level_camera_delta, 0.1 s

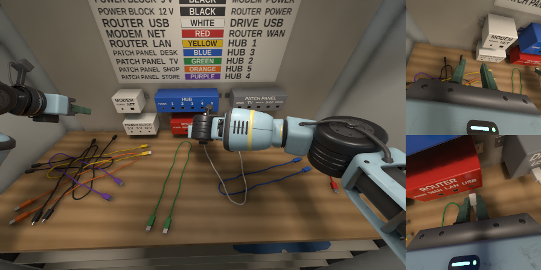R 2 410 487, 0 71 70, 100 1 -1, 15. L -394 241 407, 5 64 77, 100 2 -8, 34. Base. Head 0 40. Camera 481, 0 64 76, 100 0 0

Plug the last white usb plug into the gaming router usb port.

R500499505500500500485 L500500500 B500500500
